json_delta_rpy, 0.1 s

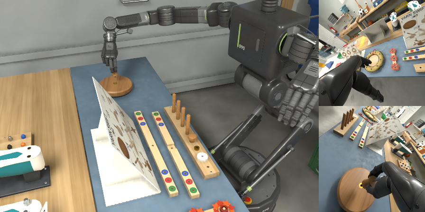R 542 -450 120, 0 0 -100, 44 90 0, 20, tips 16 29 124, 23 64 125, 7 64 126, -10 43 56, -22 42 51. L 362 463 384, 0 0 -100, -96 -29 0, 96, tips 15 12 123, 21 -106 124, 4 -106 125, -13 -107 122, -28 -104 102. Base. Camera 990 866 852, -39 -72 -58, -88 47 0

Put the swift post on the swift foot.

{"right": {"position": {"x": 0.8, "y": 0.6, "z": -6.9}, "rotation": {"roll": 0.2, "pitch": -0.5, "yaw": 0.0}, "grip": 0.05}}
